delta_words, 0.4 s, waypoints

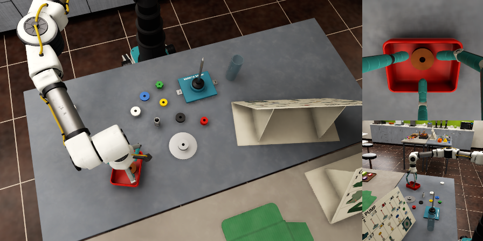R -149 928 190, 0 100 0, -58 0 -82, 52, tips 0 -33 199, 28 16 199, -28 16 199. Base. Camera 1791, 4 93 37, 100 -4 0

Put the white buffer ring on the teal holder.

R left 55 up 49 away 51 ccw 5 open 10t500495500i504503500m496502500 B500500500
